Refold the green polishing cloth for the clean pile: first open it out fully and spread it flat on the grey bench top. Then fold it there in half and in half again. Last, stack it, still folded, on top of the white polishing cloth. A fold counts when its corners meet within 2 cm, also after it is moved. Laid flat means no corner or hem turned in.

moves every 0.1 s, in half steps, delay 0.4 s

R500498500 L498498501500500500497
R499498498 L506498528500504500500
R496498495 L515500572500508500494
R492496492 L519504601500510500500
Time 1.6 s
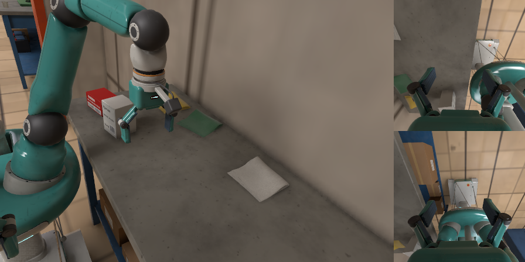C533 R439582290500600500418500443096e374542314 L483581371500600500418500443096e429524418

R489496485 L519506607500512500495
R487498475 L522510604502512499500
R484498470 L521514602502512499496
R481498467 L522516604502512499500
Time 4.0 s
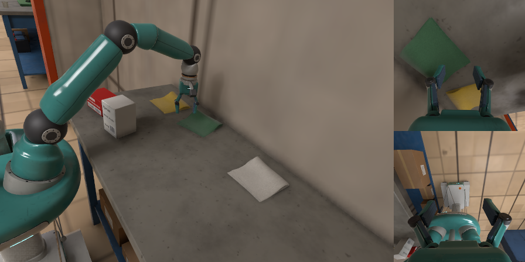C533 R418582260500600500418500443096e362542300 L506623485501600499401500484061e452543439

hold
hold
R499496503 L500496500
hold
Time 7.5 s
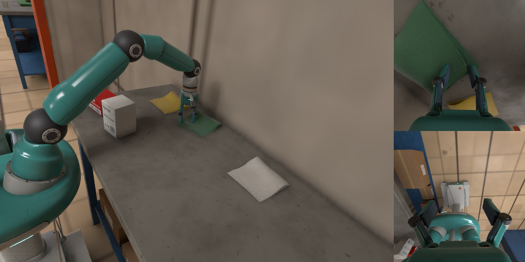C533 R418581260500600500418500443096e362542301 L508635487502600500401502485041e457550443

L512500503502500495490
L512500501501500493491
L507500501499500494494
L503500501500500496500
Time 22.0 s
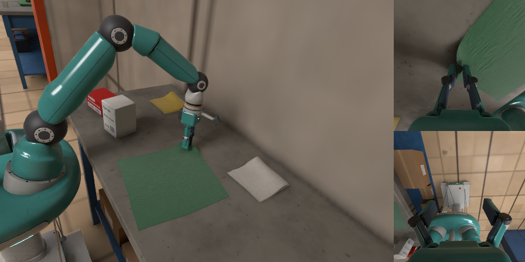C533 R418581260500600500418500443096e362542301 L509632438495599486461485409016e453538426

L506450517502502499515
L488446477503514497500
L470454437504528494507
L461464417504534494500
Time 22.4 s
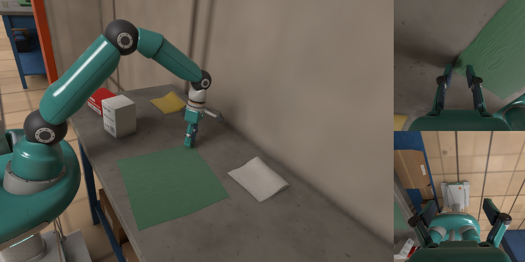C533 R419581260500600500418500443096e362542301 L512632444494599486462484409036e456541429

L457470414504534494507
L458480416504534494500
L457490414505536496508
L456498412505536496500
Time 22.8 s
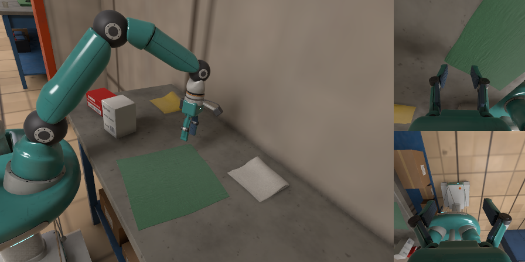C533 R419581260500600500418500443096e362542301 L509621437495599489449488415052e450535425

L458506411505534496508
L459516413505534496500
L458522416503534497506
L459530418504534498500
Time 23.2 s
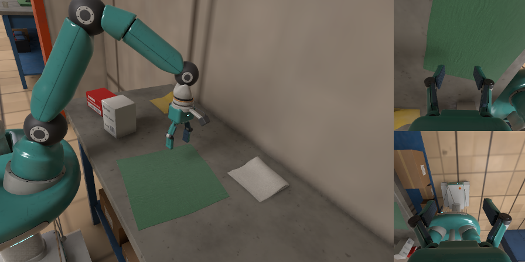C533 R418581260500600500418500443096e362542301 L500618417497600494428494431065e438527419

L464534424504530498500
L478522455502518499500
L492506486
hold
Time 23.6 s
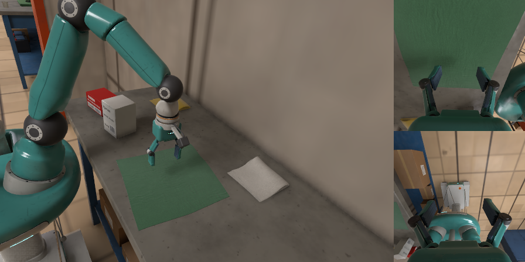C533 R419581260500600500418500443096e362542301 L491623398500600498412499452076e433525418

hold
hold
hold
L511516495500494500500
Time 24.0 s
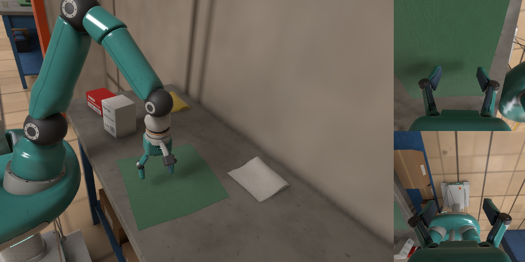C533 R419581260500600500418500443096e362542301 L487627390500600500407500462076e435525416

L524534489500488500500
L529542487500484500500
L526540489500484500500
L513530494499490498500
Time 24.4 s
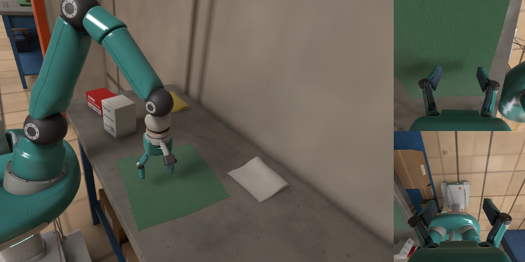C533 R418581260500600500418500443096e362542301 L487627390500600500408500461076e435525416

L500518496499496498500
L480508476500490500500
L463502451500482500500
L453502438500478500500
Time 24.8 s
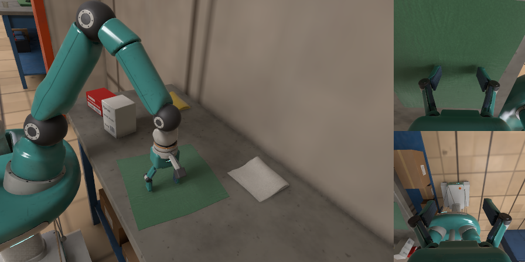C533 R419581260500600500418500443096e362542301 L493636387500600500412500452076e445529413

L453500440500480500500
L468500464500488500500
hold
hold
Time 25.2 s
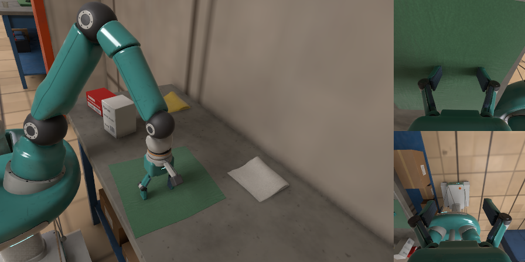C533 R418581260500600500418500443096e362542301 L489638382500600500416500445076e446530411

hold
L492466488506500493497
L483434472512502484492
L470438452521504469495
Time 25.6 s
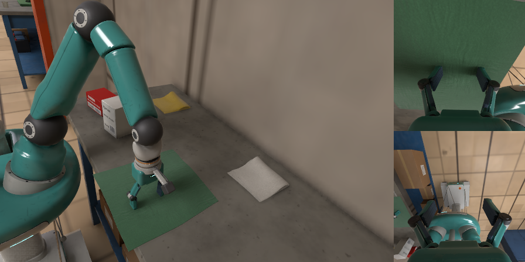C533 R418581260500600500418500443096e362542301 L483638374501600500422501437076e445529409

L459464437531504458491
L458484427535504451500
L459494424537504451494
L457502423537504451500
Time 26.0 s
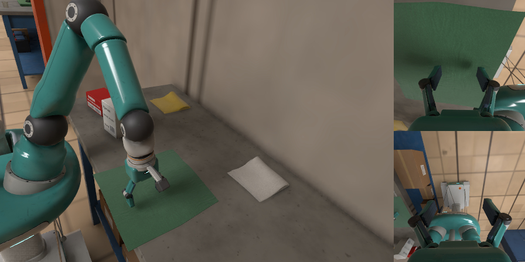C533 R419581260500600500418500443096e362543301 L481629369509599507422512439074e441527410

L457508427533504452500
L471506454521504469500
L489502485508502488500
hold
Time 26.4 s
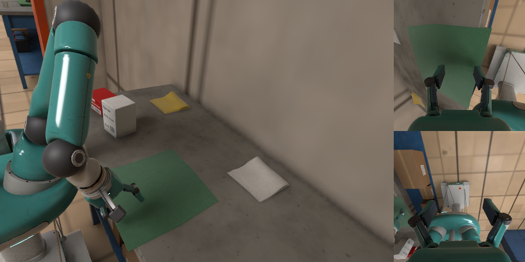C533 R419581260500600500418500443096e362542301 L472626353544584532432554450062e442527392

hold
L501516502
L503532503
L510536509
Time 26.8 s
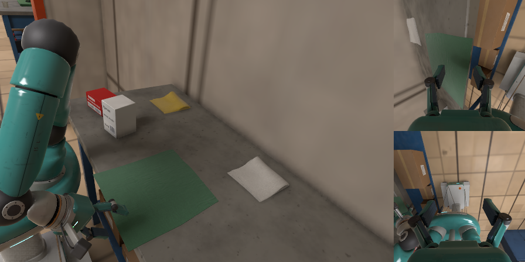C533 R418582260500600500418500443096e362542301 L467628345559569541443572460062e439533369

L516530512
L523520516
L526508519500500500485
L517498514
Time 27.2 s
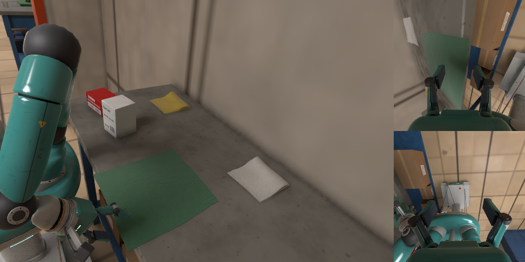C533 R419581260500600500418500443096e362542301 L468633346559570541443572460062e440535366

L502492505500500500472
L496488500
L497486497500500500460
L497486499500500500465
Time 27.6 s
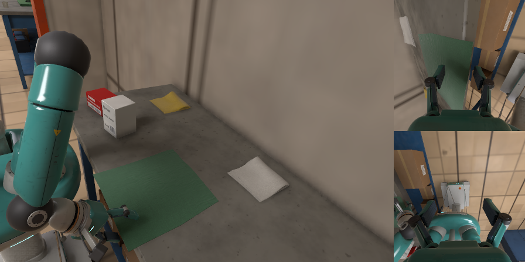C533 R419581260500600500418500443096e362542301 L472637349559569541443572460062e444537366

L497490499
hold
L500496500
hold
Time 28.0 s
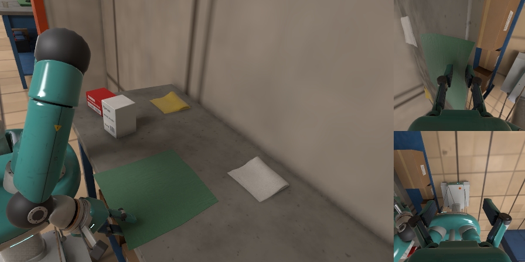C533 R418581260500600500418500443096e362542301 L472635349559570541443572460028e444536368

hold
hold
L506466508491492510500
L516434517485488520500
L527420525482490523500
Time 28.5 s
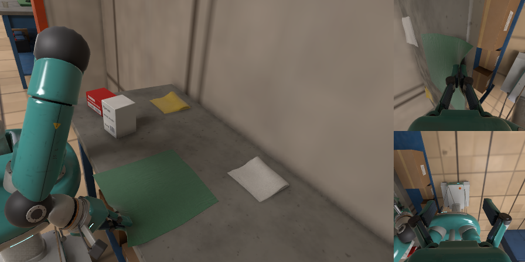C533 R419581260500600500418500443096e362542301 L472634349559570541443572460002e443536368

L533422529484496523500
L543430533484500523500
L551438541482500523500
L558450546480500524500
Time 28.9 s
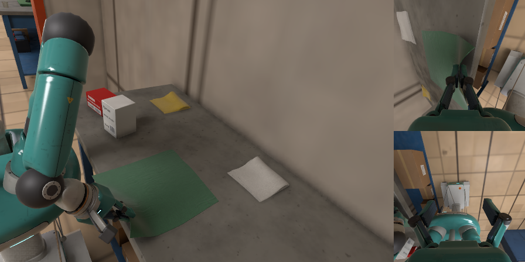C533 R419582260500600500418500443096e362542301 L474627350552576540440565454002e443531378

L561458547479500527500
L563472548479502527500
L565484552479502527500
L568498553477500528500
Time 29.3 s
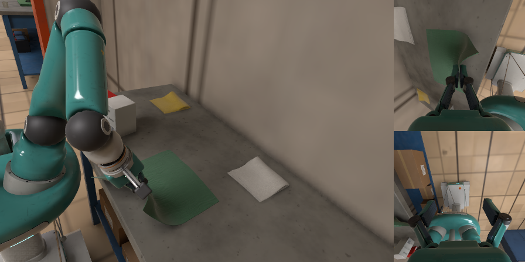C533 R419581260500600500418500443096e362543301 L483612358536589529431547445002e440526400

L568508553478500529500
L564524550480502529500
L555532545480502524500
L532522527487500515500
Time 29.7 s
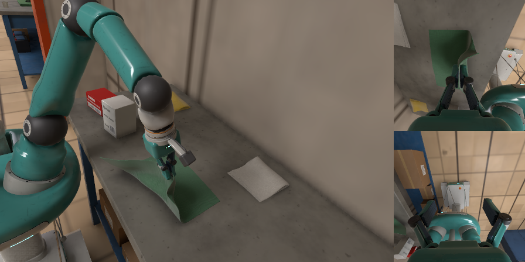C533 R418581260500600500418500443096e362542301 L497606369517598513424522439002e439526410

L511506510
hold
hold
hold
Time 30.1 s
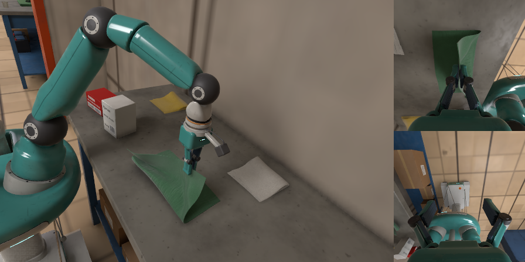C533 R419581260500600500418500443096e362542301 L512612380495600495422493438002e450532409

hold
hold
hold
hold
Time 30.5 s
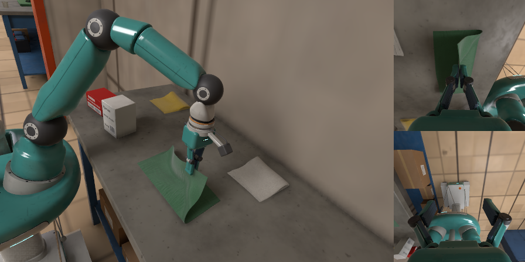C533 R418581260500600500418500443096e362542301 L512612381494600495422492438002e451533409

hold
hold
hold
hold
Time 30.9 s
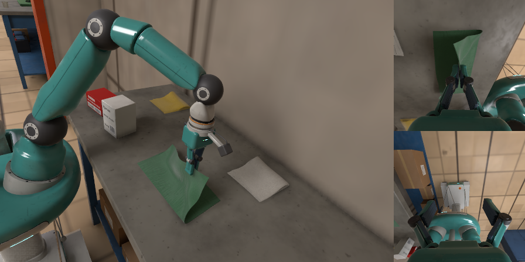C533 R419581260500600500418500443096e362542301 L512612381494600495422492438002e451533409

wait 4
L500498500504520505500
L500498500508538508500
L502498499509544509500
L503498501507542510500
L508502508500538511500
L514510516495530513500
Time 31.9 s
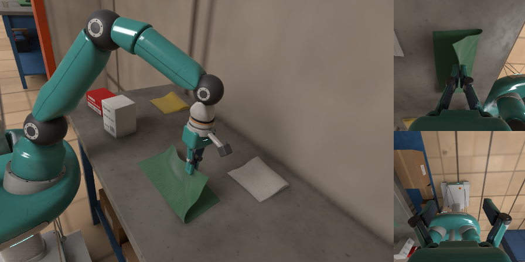C533 R418581260500600500418500443096e362542301 L512612381493600496419492442002e452533409

L521526528489514514500
L527540536484496514500
L528548533479480516500
L527550525475472518500
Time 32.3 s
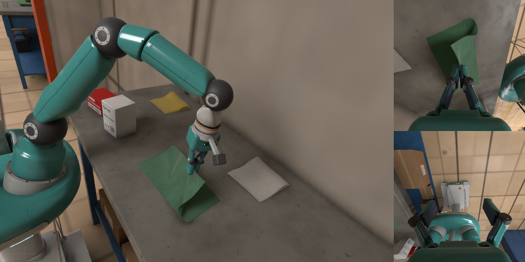C533 R418581260500600500418500443096e362542301 L513612381485599504406487470002e457537405

L524544515479468521500
L521536508486466522500
L518534501492466526500
L514530498494470527500
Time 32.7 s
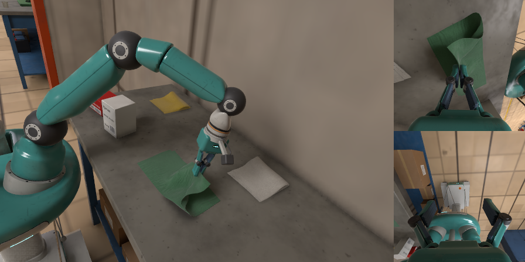C533 R419581260500600500418500443096e362542301 L518620387474596492408473472002e466544408

L511520500497482517500
L503506501499494507500
hold
hold
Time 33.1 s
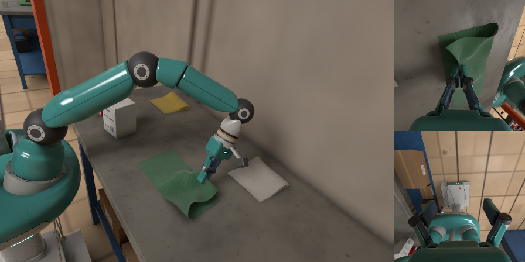C533 R418581260500600500418500443096e362542301 L523629389463589473423454455002e476557411

hold
L500498500500500500516
L500496500
hold
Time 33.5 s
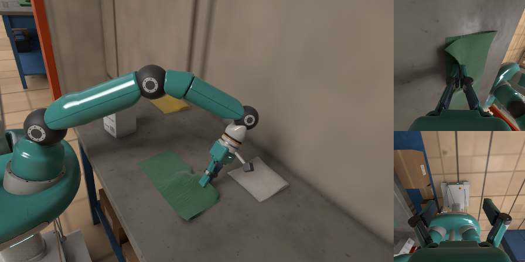C533 R418581260500600500418500443096e362542301 L524632389458585468431447450002e479564411

L501496502
L501496502500500500509
L502496504
L508492508500500500511
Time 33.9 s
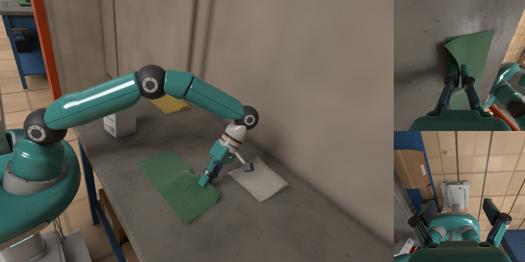C533 R419581260500600500418500443096e362542301 L525632389458585468431448450013e479564411

L517486514503500497500
L524478520506500493514
L519460518510500487500
L509442509514500478519
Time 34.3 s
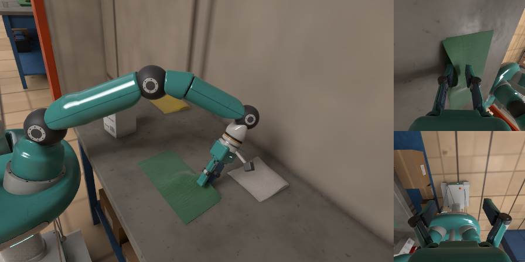C533 R419581260500600500418500443096e362542301 L525632390458585468431448450028e480564411

L489450485518500472500
L464478464522500471500
L451498450524500470512
L443514442527498466500
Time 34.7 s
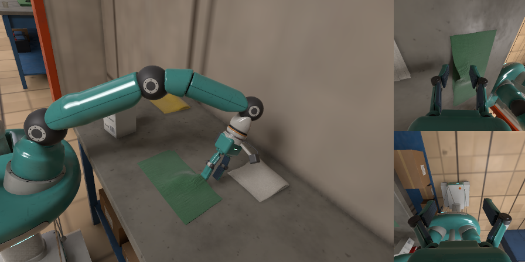C533 R419581260500600500418500443096e362542301 L530626393465590473428456447047e480564411

L440528439527498466500
L459522457516500477500
L485506485505502491500
L498500501
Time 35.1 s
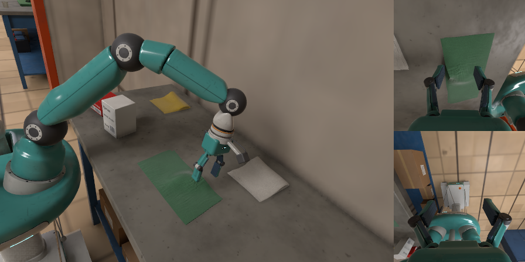C533 R419581260500600500418500443096e362543301 L522622385486599490421483442068e466544408

hold
hold
hold
L503516501
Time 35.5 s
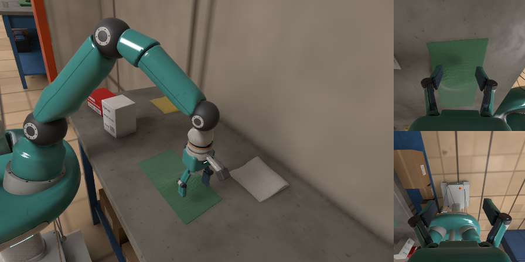C533 R419581260500600500418500443096e362542301 L515626377501600500419500441070e457536406

L505534498
L506542495
L506540495500498500500
L504532498
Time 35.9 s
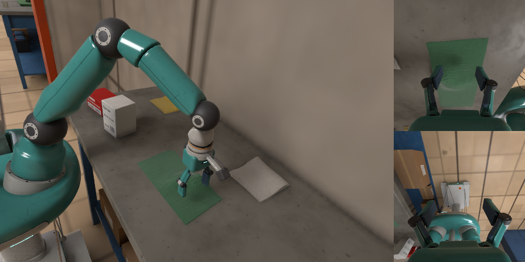C533 R419581260500600500418500443096e362542301 L515626377500600500419500441070e457536406

L497520499500496500500
L486508493500478500500
L473502484500460500500
L469502479500450500497
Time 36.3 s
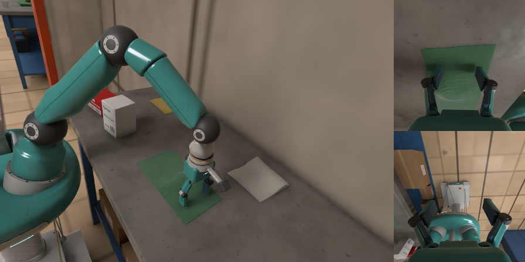C533 R419581260500600500418500443096e362542301 L517636376500600500420500440070e461540404

L468502477500446500508
L468502477498446501500
L466504478499446503500
L466502478499448503500
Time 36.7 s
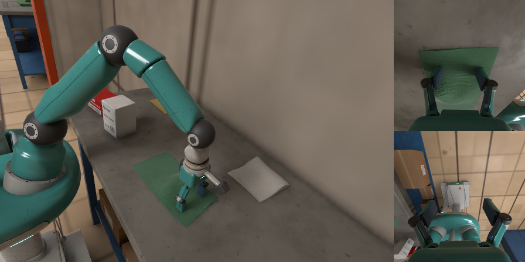C533 R418581260500600500418500443096e362542301 L514637374501600500430500429071e461540403

L466502478498448501500
L467502480498446501500
L467502480498446501500
L466502478499446503500
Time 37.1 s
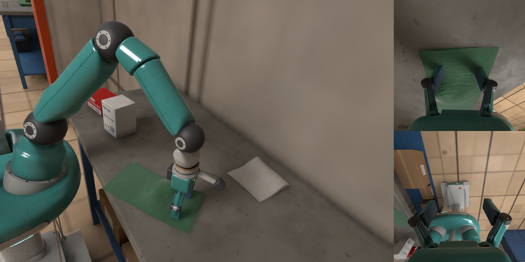C533 R418581260500600500418500443096e362542301 L507637369500600500468501405070e459537402

L466502478499446503500
L468502477498446501500
L469502479500448500500
L469502479500448500500
